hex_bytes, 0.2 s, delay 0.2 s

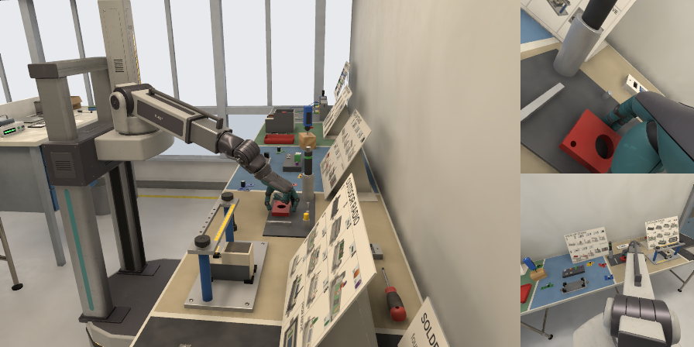R 59 563 1220, 1 100 -1, 99 -1 -12, 70, tips 16 4 122, 24 89 123, 6 89 123, -8 29 70, -17 30 60. Base. Camera 587, -1 34 94, 100 3 0

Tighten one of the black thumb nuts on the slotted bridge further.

7B67E76C88008008002DF8087DF7F78008207F280182D7F37FD7FD7F7800800800800800800
